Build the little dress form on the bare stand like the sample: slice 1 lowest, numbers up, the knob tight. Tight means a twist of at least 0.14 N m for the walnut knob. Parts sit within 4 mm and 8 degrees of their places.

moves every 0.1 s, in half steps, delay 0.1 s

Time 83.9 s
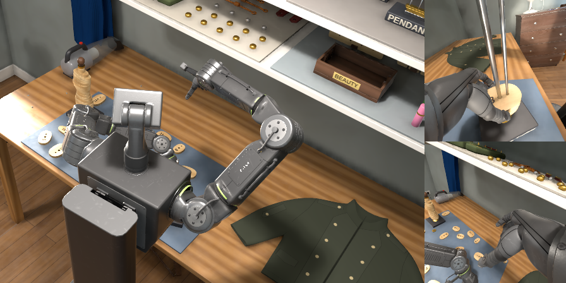C544 R513757579462591515536500593051t513496604i513583605m505537562r491533555l482532550e570719492 L507869558488585449403501524039t513497605i513428605m505462553r491463547l481464542e420809586

Lt500505500i500493500m500501503r500501502l500501502
Lt500503500i500494500m500501506r500501503l500501503
Lt500501500m500501506r500502505l501502505
Lm500500505r500500503l500501502
Lm500500504r500499503l501502503
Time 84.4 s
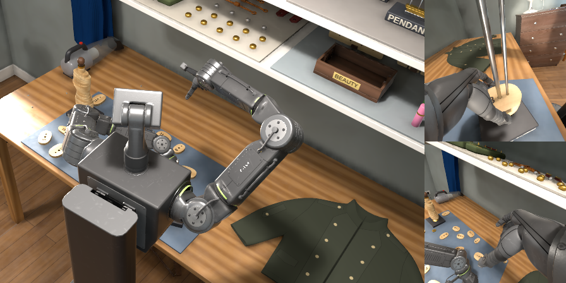C544 R513757579462591515536500593051t513496604i513583605m505537562r491533555l482532550e570719492 L507869558488586450403501524046t513501605i513422605m505464558r492465550l482466545e420809586

Lr500500502l501501502
Ll501500503
Ll500500501
Lr500500501l500500501
Lr500500501l500500501
hold
R501504497 L499496503r500501501
R502518499 L504488516
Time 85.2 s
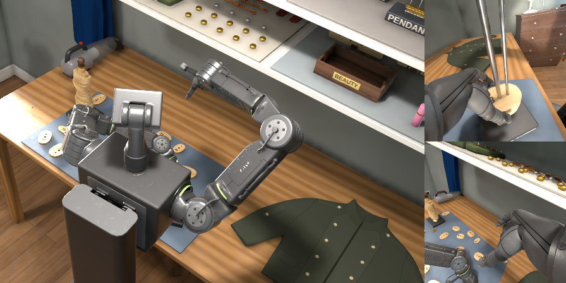C544 R513757579462591515536500593051t513496604i513583605m505537562r491533555l482532550e570719492 L507869558488586450403501524045t513501605i513422605m505464562r492465554l482467550e420809586

R504538503 L509476536500498500500e508482510
R505566509 L517462559500490500500
R508590514 L527452579500482500500
R510614518e507524533 L538450591501468502500
